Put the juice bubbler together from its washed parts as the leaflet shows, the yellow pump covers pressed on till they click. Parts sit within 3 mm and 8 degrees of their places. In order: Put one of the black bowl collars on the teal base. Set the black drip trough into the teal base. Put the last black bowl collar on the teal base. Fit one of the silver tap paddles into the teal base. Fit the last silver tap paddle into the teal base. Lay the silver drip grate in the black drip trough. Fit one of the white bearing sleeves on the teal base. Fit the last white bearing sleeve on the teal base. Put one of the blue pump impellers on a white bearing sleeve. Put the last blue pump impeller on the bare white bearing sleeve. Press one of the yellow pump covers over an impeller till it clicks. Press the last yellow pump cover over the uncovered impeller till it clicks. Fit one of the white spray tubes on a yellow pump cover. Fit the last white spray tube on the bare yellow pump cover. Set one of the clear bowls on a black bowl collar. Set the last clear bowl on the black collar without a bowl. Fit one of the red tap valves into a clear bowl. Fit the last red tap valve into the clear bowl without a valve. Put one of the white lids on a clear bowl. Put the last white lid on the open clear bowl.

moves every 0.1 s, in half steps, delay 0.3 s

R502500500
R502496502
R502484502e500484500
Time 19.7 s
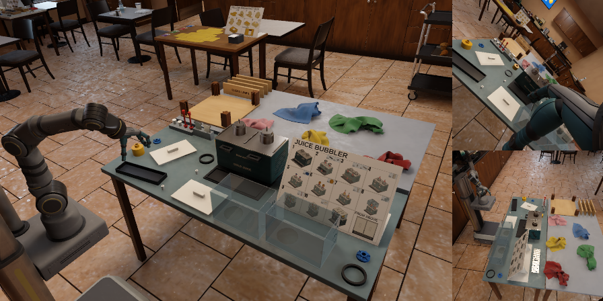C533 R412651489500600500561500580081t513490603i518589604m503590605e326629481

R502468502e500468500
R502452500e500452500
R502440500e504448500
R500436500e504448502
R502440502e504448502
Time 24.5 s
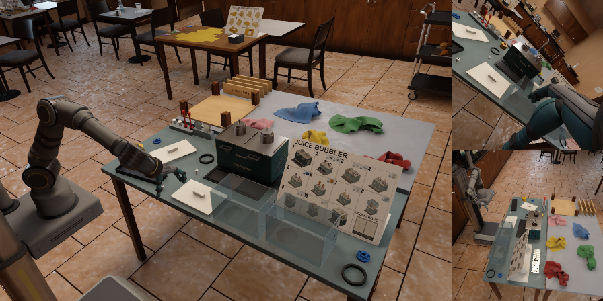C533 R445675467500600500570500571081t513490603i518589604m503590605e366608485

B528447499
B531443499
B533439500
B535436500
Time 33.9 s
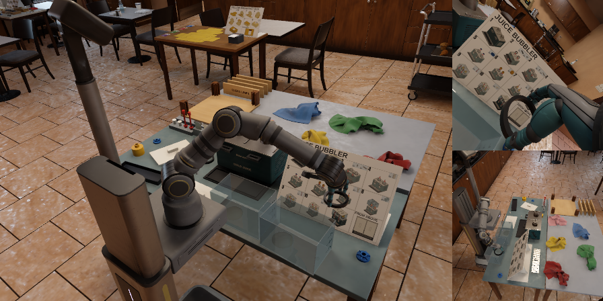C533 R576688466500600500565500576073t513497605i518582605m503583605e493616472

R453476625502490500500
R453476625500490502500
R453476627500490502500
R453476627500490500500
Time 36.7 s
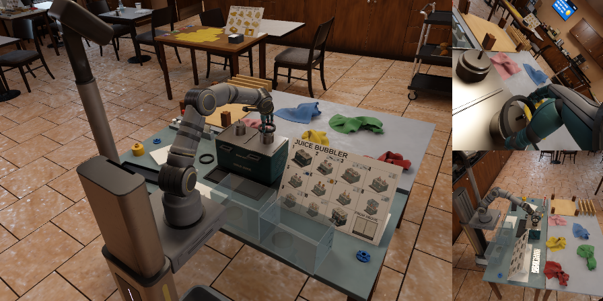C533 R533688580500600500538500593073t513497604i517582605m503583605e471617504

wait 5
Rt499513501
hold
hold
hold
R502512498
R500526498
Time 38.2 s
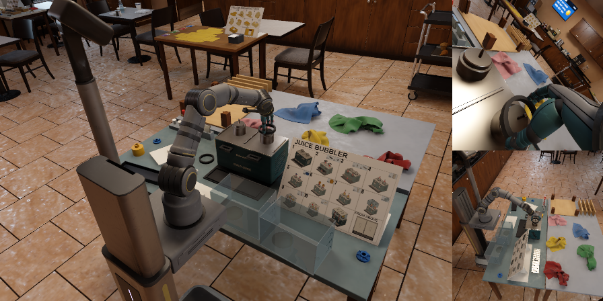C533 R533690580500600500538500593073t512497604i517582605m503583605e472617505

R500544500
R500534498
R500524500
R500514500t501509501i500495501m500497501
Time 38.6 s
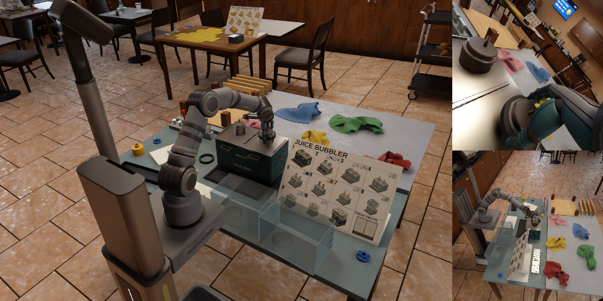C533 R533698580500600500538500593073t512497604i517582605m503583605e474620506

R502508500t500503500i500498500m500499500
Rt500499500i500501500m500501500
Rt500499500i500501500m500501500
Rt500498500i500502500m500502500
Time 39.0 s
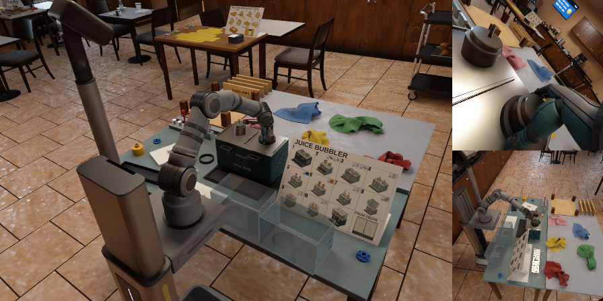C533 R533702580500600500538500593073t512497604i517582605m503583605e475621506

Rt500498500i500502500m500503500
Rt500495499i500505499m500506500
Rm500505500
hold
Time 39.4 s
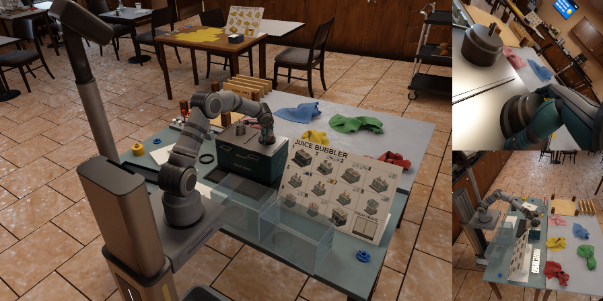C533 R533703580500600500538500593078t512494604i518584605m503584605e476621506

hold
Ri500501500
hold
hold
hold
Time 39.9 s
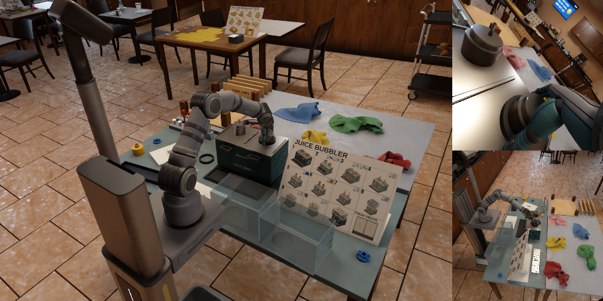C533 R533703580500600500538500593081t512490603i518590604m503590605e476621506

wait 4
R500482498
R496462498e482488498
R478436497
R452424496
R418432493500502500500
R391454489
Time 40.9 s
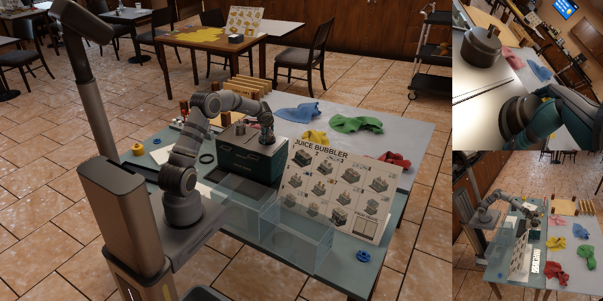C533 R533699580500600500538500593081t512490603i518589604m503590605e473619506

R373482487498504500500
R365504486498504502500
R365520486
R367528487500504502500
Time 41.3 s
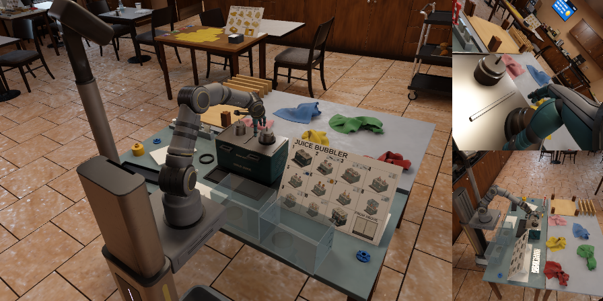C533 R519689579500600500539500592081t512490603i518589604m503590605e462610499

R368532489
R366536489500504500500
R368540489
R370544489
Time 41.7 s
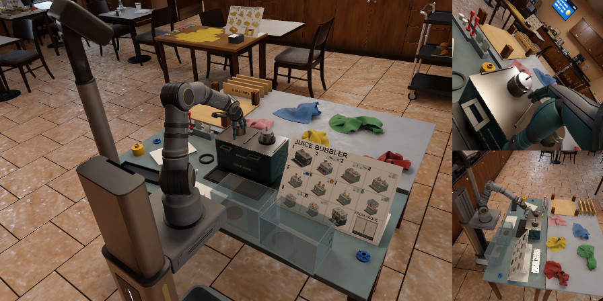C533 R496692576500600500541500591081t512490603i518589604m503590605e451605493

R381554488500502500500
R392560490500504500500
R414560492
R438554495
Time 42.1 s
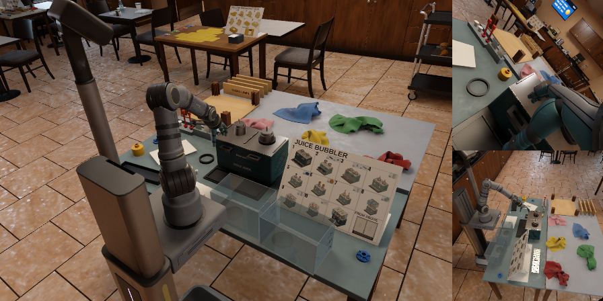C533 R473699575500600500542500591081t512490603i518589604m503590605e440606492

R462542496
R478532497
R488520499
R492514499
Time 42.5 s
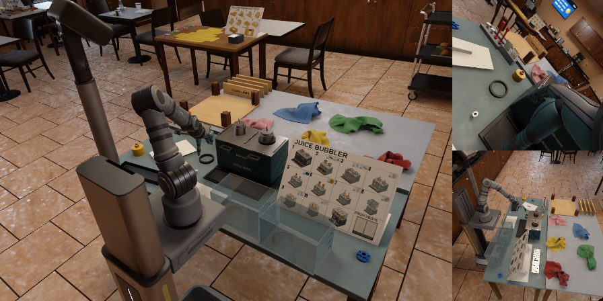C533 R459709573500600500544500590081t512490603i518589604m503590605e430610494

hold
hold
R502500498
hold
